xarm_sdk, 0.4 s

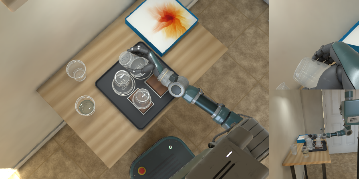R 528 -124 112, 63 77 -8, 77 -62 13, 62, tips 15 7 124, 21 84 125, 4 84 125, -13 84 122, -28 83 109. Base. Camera 225 106 1224, 17 -15 -97, -62 -78 1
arm.set_servo_cartesian([527.6, -124.4, 111.9, 121.1, -81.3, 109.8])
arm.set_gripper_position(546)
arm.move_thumb(14.9, 7.3, 124.2)
arm.move_index(21.2, 84.1, 125.4)
arm.move_middle(4.1, 83.9, 125.5)
arm.move_ring(-12.7, 84.1, 121.5)
arm.move_little(-28.0, 82.7, 109.2)
base.move(0.0, 0.0, 0.0)

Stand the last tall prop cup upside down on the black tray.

arm.set_servo_cartesian([518.5, -138.1, 95.3, 115.9, -79.7, 114.9])
arm.set_gripper_position(418)
arm.move_thumb(14.9, 11.9, 124.2)
arm.move_index(21.2, 81.8, 125.4)
arm.move_middle(4.1, 83.2, 125.2)
arm.move_ring(-12.7, 83.9, 121.5)
arm.move_little(-27.5, 81.8, 109.3)
